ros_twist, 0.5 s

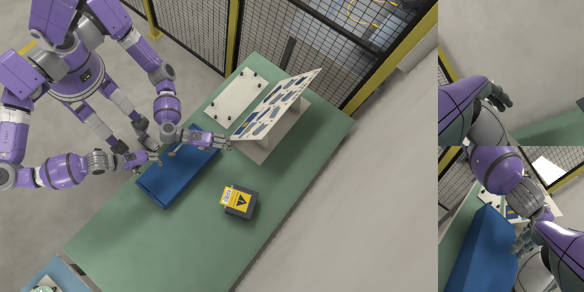R 478 -117 153, 33 7 -94, 30 94 17, 78, tips 14 0 125, 21 94 126, 4 93 126, -12 94 122. L 658 122 152, 62 36 -70, -60 -35 -72, 80, tips 15 1 124, 21 -94 126, 4 -95 125, -13 -95 122. Base. Camera 900 -225 1349, -20 28 -94, 78 62 2

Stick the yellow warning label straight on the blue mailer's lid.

right_twist: {linear: {x: 0.000, y: 0.000, z: 0.000}, angular: {x: 0.00, y: 0.00, z: 0.00}}
right_gripper: {position: 0.078}
right_thumb: {thumb_x: 0.000, thumb_y: 0.000, thumb_z: 0.000}
right_index: {index_x: 0.000, index_y: 0.000, index_z: 0.000}
right_middle: {middle_x: 0.000, middle_y: 0.000, middle_z: 0.000}
right_ring: {ring_x: 0.000, ring_y: 0.000, ring_z: 0.000}
left_twist: {linear: {x: 0.001, y: 0.001, z: 0.001}, angular: {x: 0.00, y: 0.00, z: 0.00}}
left_gripper: {position: 0.080}
left_thumb: {thumb_x: 0.000, thumb_y: 0.000, thumb_z: 0.000}
left_index: {index_x: 0.000, index_y: 0.000, index_z: 0.000}
left_middle: {middle_x: 0.000, middle_y: 0.000, middle_z: 0.000}
left_ring: {ring_x: 0.000, ring_y: 0.000, ring_z: 0.000}
cmd_vel: {linear: {x: 0.115, y: 0.075}, angular: {z: -0.337}}
